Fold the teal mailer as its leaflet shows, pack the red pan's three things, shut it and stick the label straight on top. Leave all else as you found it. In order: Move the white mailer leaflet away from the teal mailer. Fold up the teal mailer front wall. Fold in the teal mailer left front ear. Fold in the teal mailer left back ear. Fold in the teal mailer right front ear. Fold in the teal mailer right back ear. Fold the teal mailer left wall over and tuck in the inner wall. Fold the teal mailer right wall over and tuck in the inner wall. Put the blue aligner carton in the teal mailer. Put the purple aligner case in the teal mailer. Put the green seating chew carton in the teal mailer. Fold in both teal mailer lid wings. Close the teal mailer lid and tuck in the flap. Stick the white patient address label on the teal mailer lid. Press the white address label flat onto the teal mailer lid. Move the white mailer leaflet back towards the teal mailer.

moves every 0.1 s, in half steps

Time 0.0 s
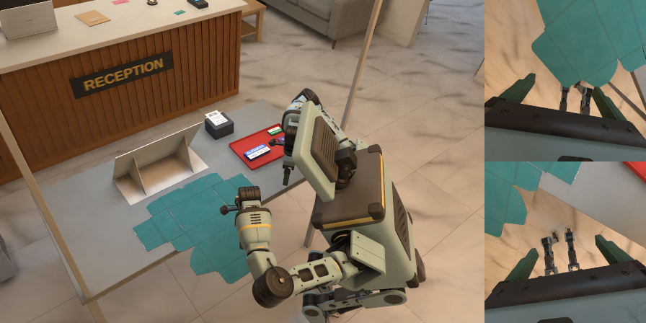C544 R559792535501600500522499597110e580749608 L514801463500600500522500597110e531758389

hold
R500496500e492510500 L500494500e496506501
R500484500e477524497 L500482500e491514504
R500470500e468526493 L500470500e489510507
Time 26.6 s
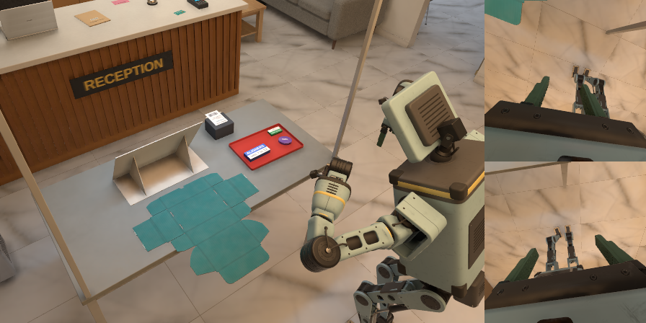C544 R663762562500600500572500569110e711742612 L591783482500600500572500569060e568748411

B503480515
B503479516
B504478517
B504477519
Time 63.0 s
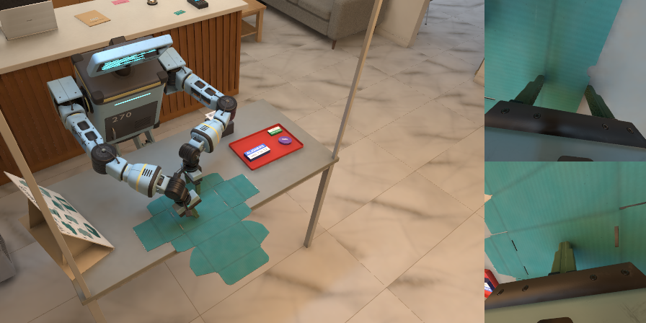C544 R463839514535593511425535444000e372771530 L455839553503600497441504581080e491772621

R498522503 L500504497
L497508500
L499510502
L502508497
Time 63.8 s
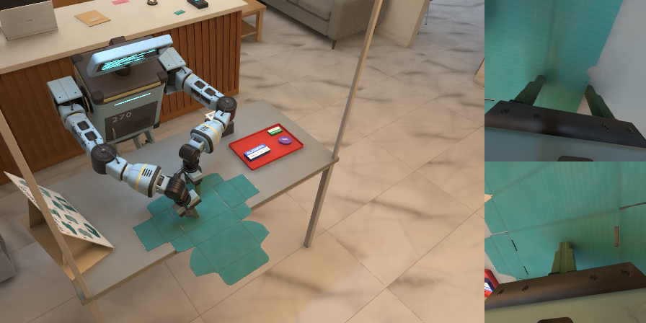C544 R463839514535593511425535444000e372771530 L455840553503600497441504581080e491773621

L507476490
L508472489
L509468487
L513464482
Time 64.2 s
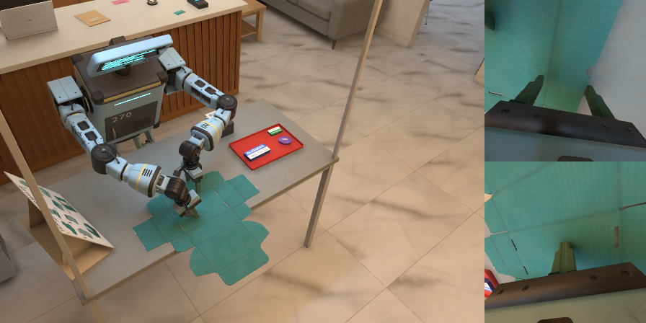C544 R463839514535593511425535444000e372771530 L456834552503600497441504581080e491770621

L513466482496498499488
L498482499487498493500e510484510
L483502520482500487475
L480514528479500485500
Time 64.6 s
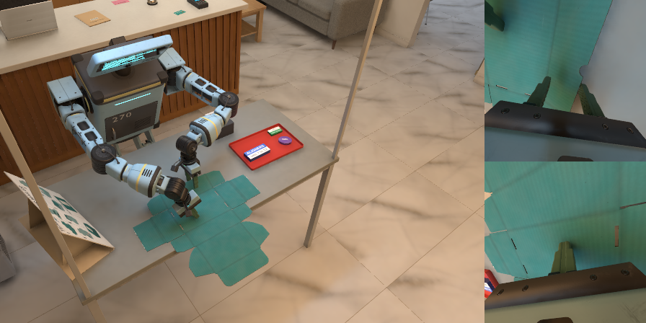C544 R463839514535593511425535444000e372771529 L454832554509599488442515580055e493768623

L481520526479498485485
L484530523479498485500
L488532516479500485500
L494522508487500491500
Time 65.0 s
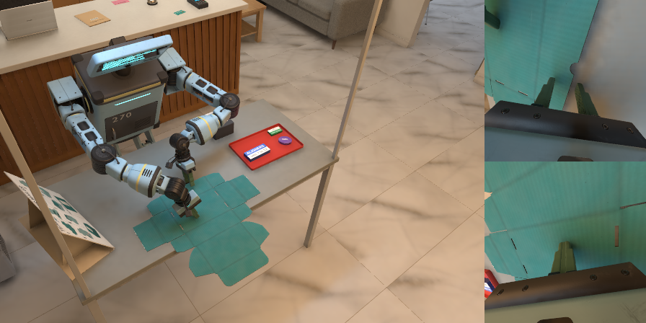C544 R463839514535593511425535444000e372771529 L451837559520594473444533576041e495772626

hold
hold
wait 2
L509502491500502500500
L516502485500504500500
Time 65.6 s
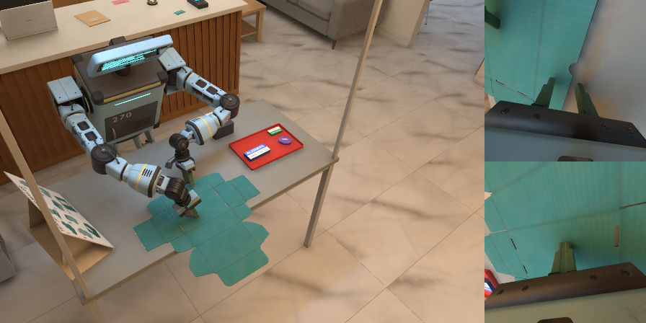C544 R463839514535593511425535444000e372771529 L451838558520594472444534576041e495772627

L517496483500504500500
L514486483
L513474485
L517464480
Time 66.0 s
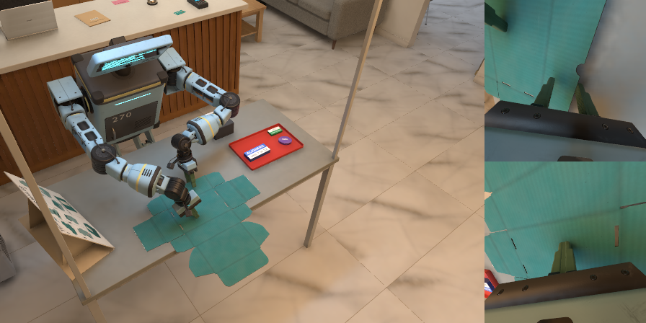C544 R463839514535593511425535444000e372771529 L454835556519594473446533577041e495770627

L518460476e504470495
L520462472
L523468468
L525476462496500499495
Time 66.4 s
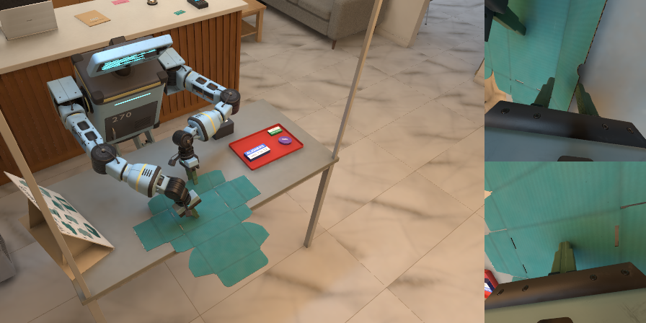C544 R463839514535593511425535444000e372771529 L457827552519594473446533577041e495765625

L528492458
L527506463498500499493
L516512482
R498518506 L500510500498500499493
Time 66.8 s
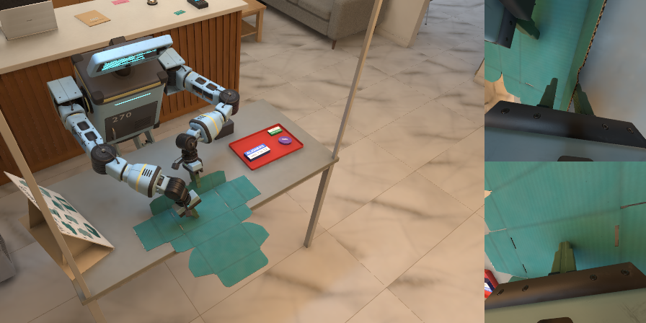C544 R463839514535593511425535444000e372771529 L461826546519594473446533577030e494765624

R498498503 L493510510
R499474502500502503500 L493510510498498499493
R501454498502504501500 L497506508
R504446495500504500500 L498502503500500500493
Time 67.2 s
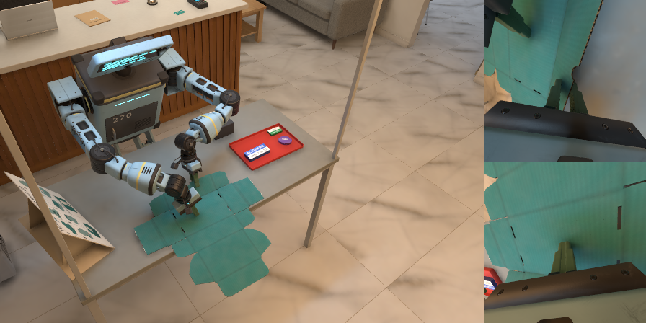C544 R463835514534593511424534445000e371768528 L460828548520594472446535577017e495766625

R502466497
L499502502502500501497
hold
L500502500500500500497
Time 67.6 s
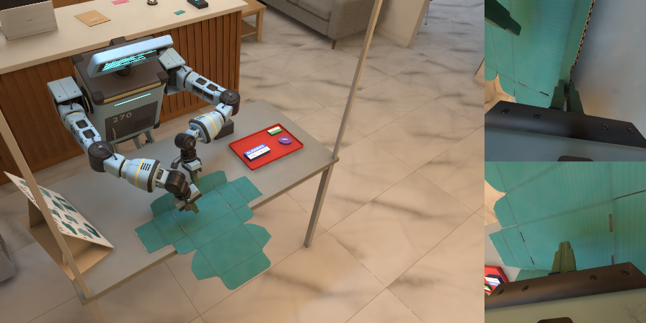C544 R464829514534593511423534446000e371766527 L459828548520594472446534577007e495766625

hold
hold
hold
L499504502503500502497
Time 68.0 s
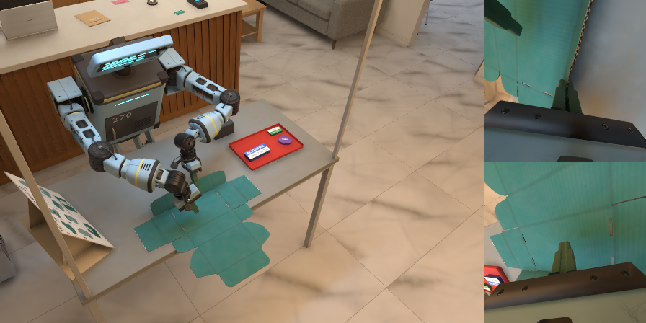C544 R463829514534593511423534446000e371766527 L459828548521593471446536576003e495766625

hold
R499502502
L499504502502500501504
R500502500
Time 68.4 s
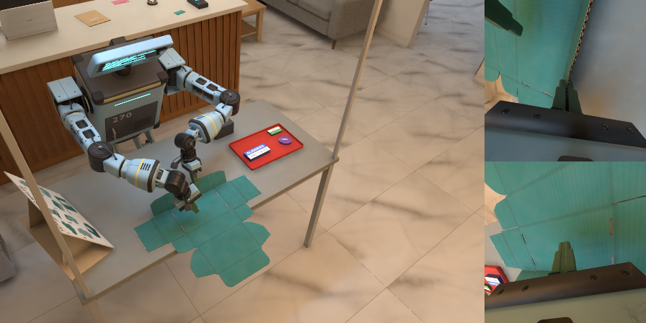C544 R463829514534593511423534446000e371766527 L459828548521593471446536576003e495766625

hold
hold
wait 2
R480502510502494501500 L475502514
R459504522502488501500 L452500529
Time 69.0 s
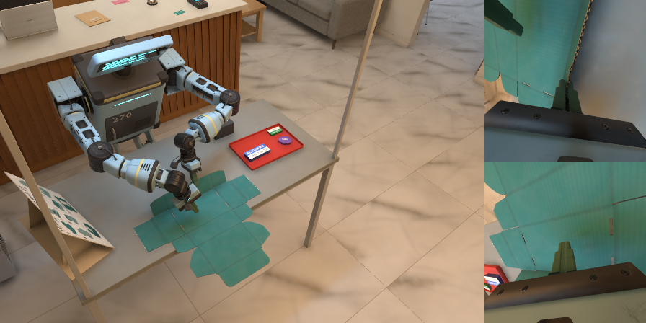C544 R462829515533594512424534445000e369766526 L458828549521593471446536576003e495766624

R447504526500484500500 L436500538
R447502529500484500500 L433500538e490500483
R450502528502484501500 L433502538
R450504528500484503500e455490477 L435502539
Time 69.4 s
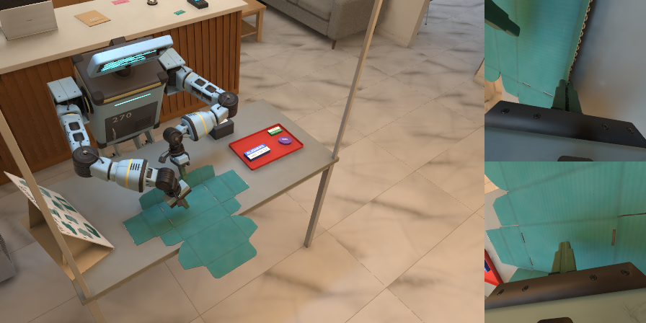C544 R451830521532594515431534436000e357765519 L444827557521593471446536576003e492767621

R448504527500484503500 L441504537
R448504527502486501500 L450506528
R448506527502484501500 L470506518
R454504526500486500500
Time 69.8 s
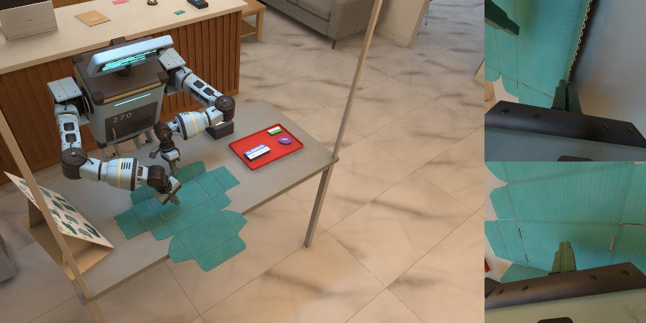C544 R440831527529594519438533429000e348764515 L434827563521593471446536576003e489769617

R471502516500490500500
hold
hold
hold
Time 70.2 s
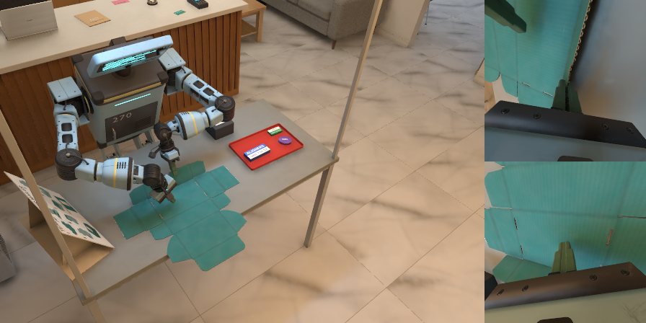C544 R436831529528594520442533426000e345764514 L433827563521593471446536576003e489769617

hold
hold
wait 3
R501520498
R501540498
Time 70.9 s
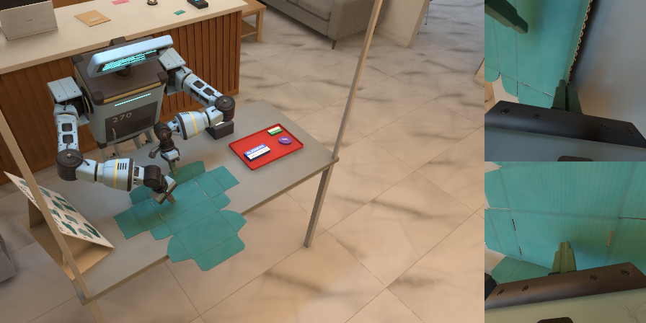C544 R436834529528594520441533426000e345765514 L433827563521593471446536576003e489769617

R500544500
R500534500 L501504498503500502517
R500526500 L507500493
R498526499 L513492485502500501530
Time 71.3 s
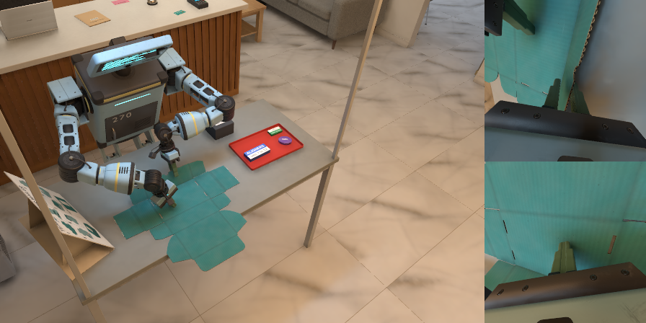C544 R436839529529594520442534426000e345768515 L434827563520594472446535576028e489769617

R498526499500500503500 L518486478
L519486477500498503500
L523482472493498513500
L530480465486500519500
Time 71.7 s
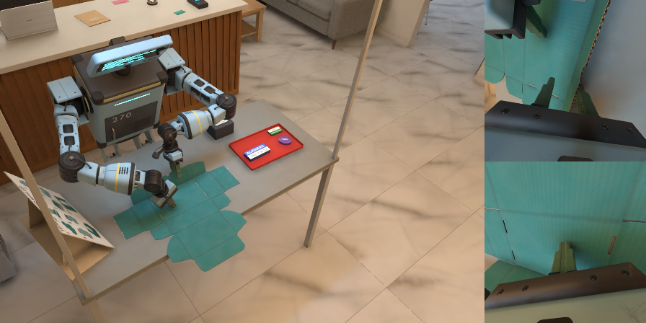C544 R436839529529594521442534426000e346769515 L438824558515594469443534575041e491767619

L538490454482500522500
R497526500 L545506441483500520500
L546528440487500518500e510518527
L541546446491500513500e504522515
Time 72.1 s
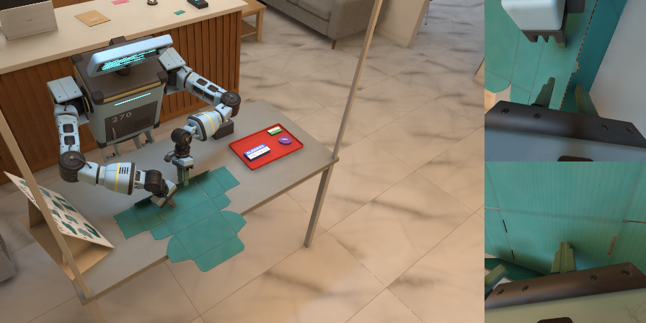C544 R436839529529594520442534426000e346769515 L446827547501592460438532572041e495770627

L531554461e496526505
L522554474e492526497
L518550478
hold
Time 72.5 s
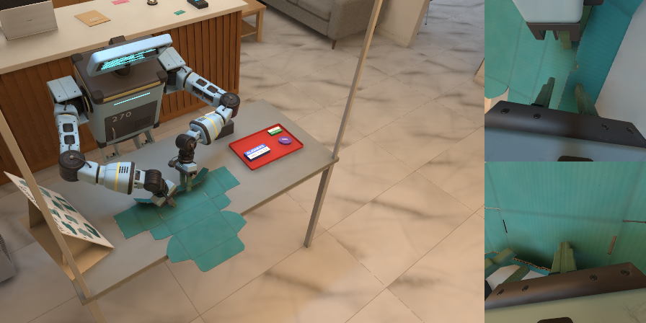C544 R436839529529594519442534426000e346769515 L448831544499591459438531572041e495773628

hold
L513536485
L512534487495498496500
hold
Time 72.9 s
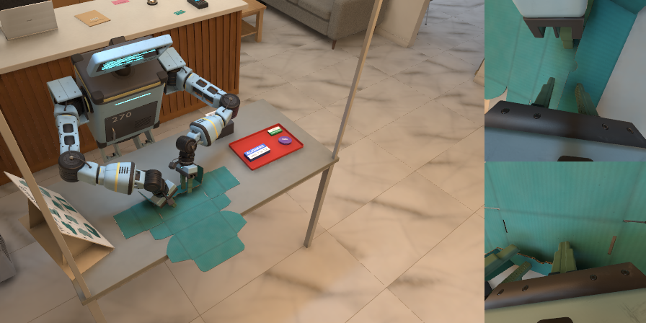C544 R436839529529594520442534426000e346769515 L449833543499591459438531572041e495774627

hold
hold
R497524500 L510524490
R497522500 L510530490
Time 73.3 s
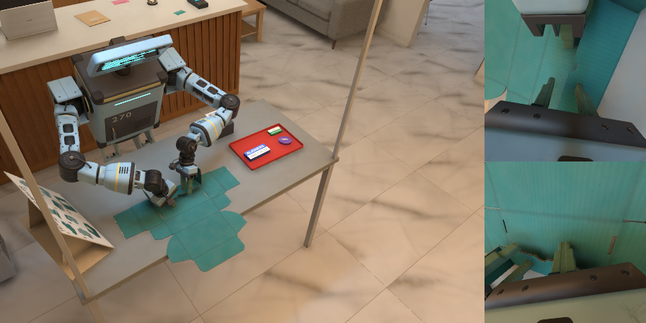C544 R436839529529594520442534426000e346769515 L449833543499591459438532572041e495774628

L510530490
hold
hold
hold
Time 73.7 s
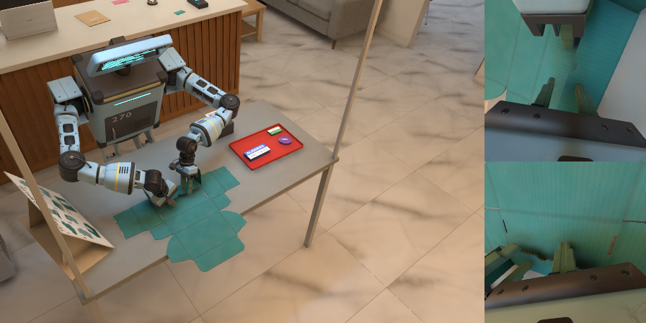C544 R436839529529594520442534426000e346769515 L449833543499591459438532572041e495774628

L502494501499498494500
L493458513500498493500
L484434526501500491500
L477428542504500491493
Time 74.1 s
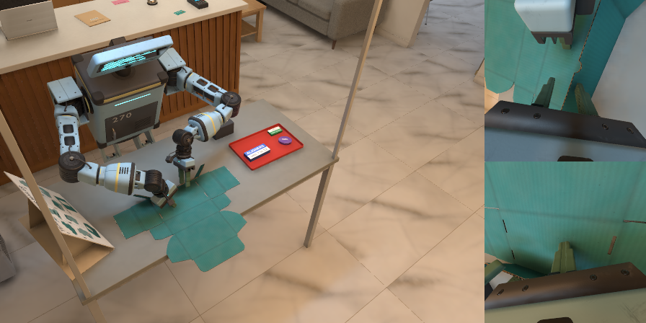C544 R436839529528594520442534426000e346769515 L446823547503592460439533572039e495770627

L474444570513502492500e508456503
L477464594520502492493e512460511
L489484611523502489500
L505498620523502489494
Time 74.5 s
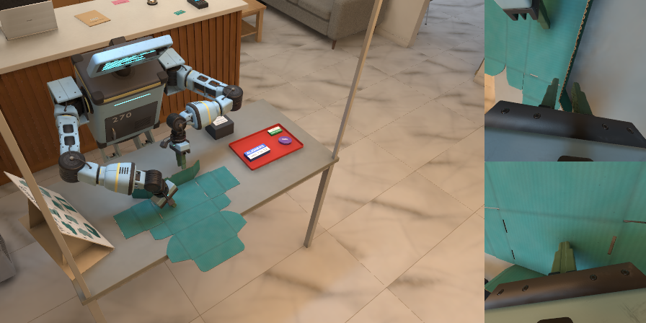C544 R436839529528594520442534426000e346769515 L442816568509596472442528576021e498763630

L523510622517500490500
L532518617514500491500
L522516575
L507508527504500498500
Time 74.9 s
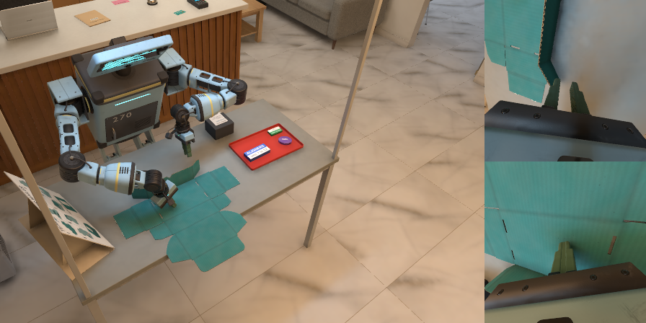C544 R436839529528594520442534426000e346769515 L447818588514597479443525578021e503762642

hold
L501502498
hold
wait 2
L502502497
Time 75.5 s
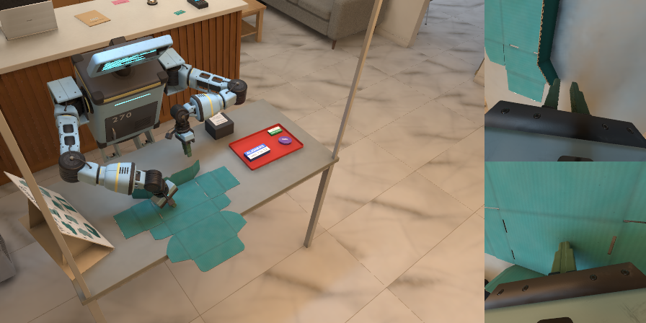C544 R436839529528594520442534426000e346769515 L447818588514597480443524579021e503763643

hold
hold
hold
L506542495
L514582491500502500500e497538510
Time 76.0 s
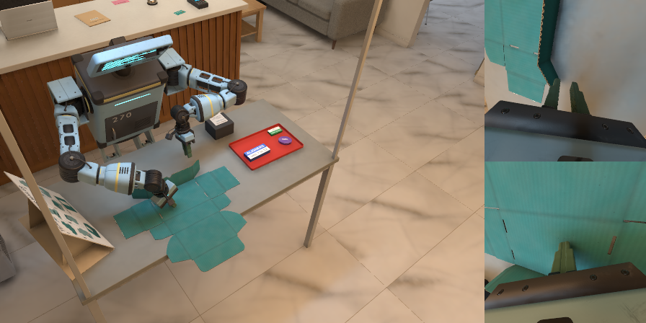C544 R436839529529594520442534426000e346769515 L447821587514597480443525579021e503764643

L519596491e496542512
L521584491500502500500e497536515
L534550490e502516524
L548514488500500500503
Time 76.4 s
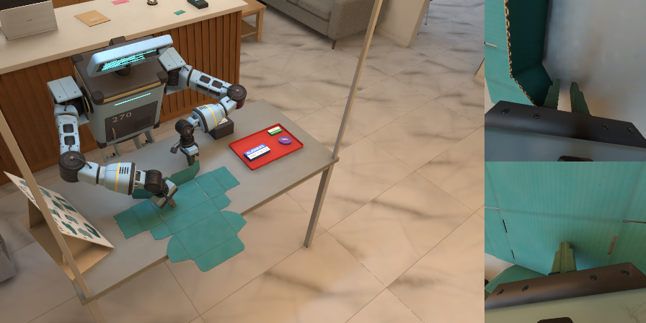C544 R436839529528594520442534426000e346768515 L453838586514597480444524580021e503771646

L549498483
L542496476499500502517
L529494469503500502500
L519494467506500505528
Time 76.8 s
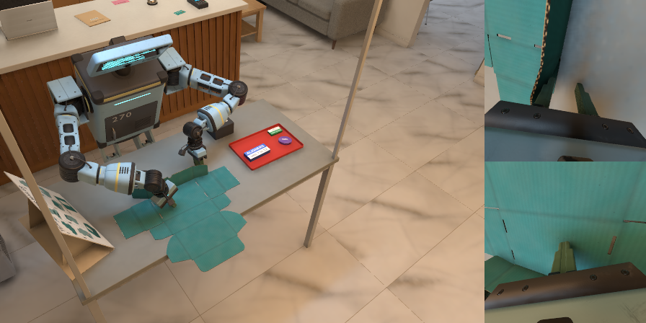C544 R436839529528594520442534426000e346768515 L461837581513597481444523580040e504769649

L504490464515500511500
L490486459523500516525
L474480454523502516500
L463480456519500514493
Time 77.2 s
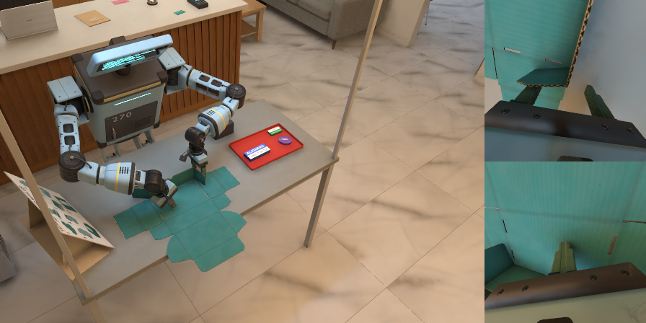C544 R436839529528594520442534426000e346768515 L460834573504600495443506582079e501767638

L456486456511500508500e475492435
L454492454503500502493
L461496455
L470498459500500500493
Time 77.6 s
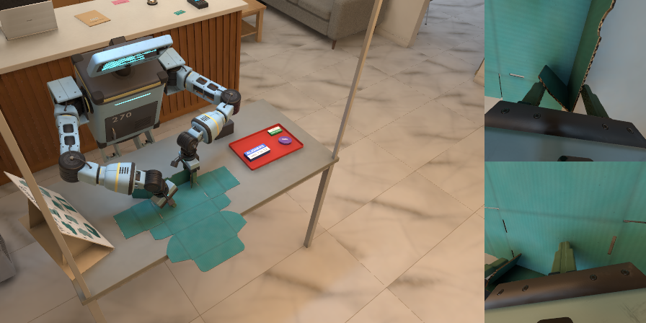C544 R436839529528594520442534426000e346769515 L450832563500600500442500582065e495767625

L482502480
L487502501500500500493
L491502513
L493502513
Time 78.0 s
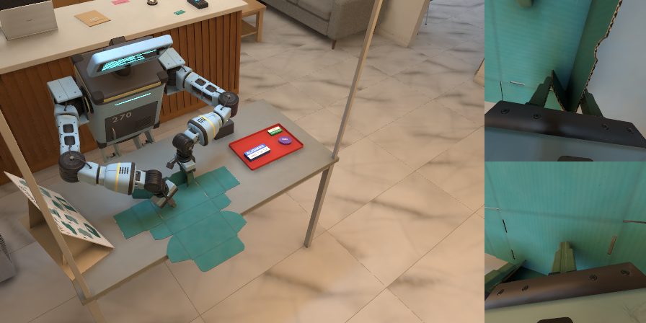C544 R436839529528594520442534426000e346769515 L447832562501600500442500582051e493767623

L503502500
L511502485
L514502478
L514502478499502502522
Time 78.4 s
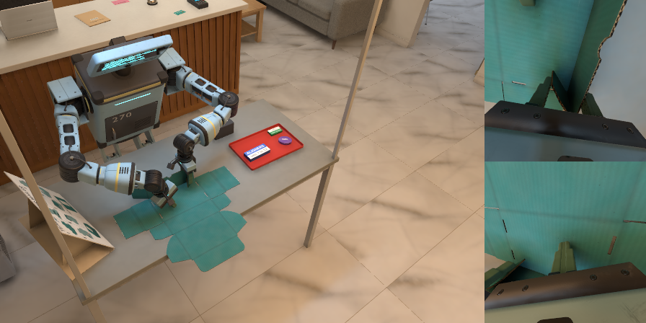C544 R436839529528594520442534426000e346769515 L448832561501600500442500582051e493767622

L516502477
L516494477500500500524
L511458485
L506424492500498500500e506458499
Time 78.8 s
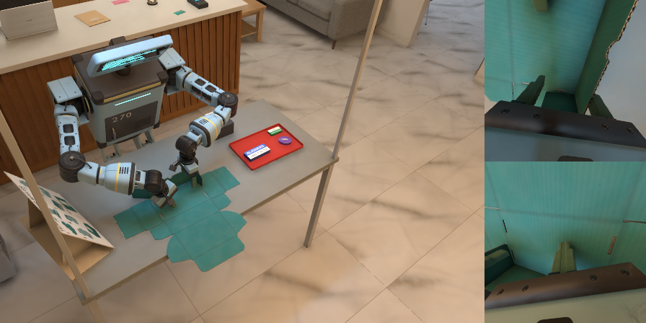C544 R436839529528594520442534426000e346769515 L451828557500600500443500582077e493766621

L515416493500488500500e508452503
L525430489502474501500e506462505
L546460481500452503500e505478506
L559484476502434504497
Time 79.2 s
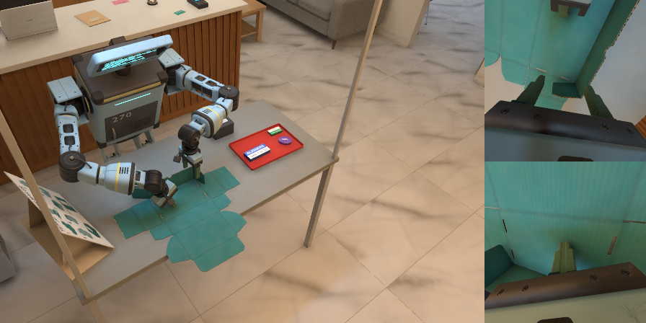C544 R436839528529594520442534426000e346769515 L456814554500600500427500569077e494758622

L569496473502426504500
L570502472500424503500
L571500470500422503500
L571500470500424503500
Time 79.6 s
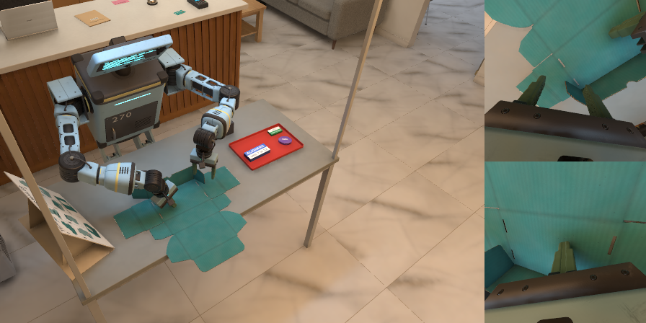C544 R436839528528594520442534426000e346768515 L471813549497600500402497518074e494758623

L571500470500424503500e498494496
L568502470500424503497e496494492
L564508472500424503500e492500487
L555520475500430503500
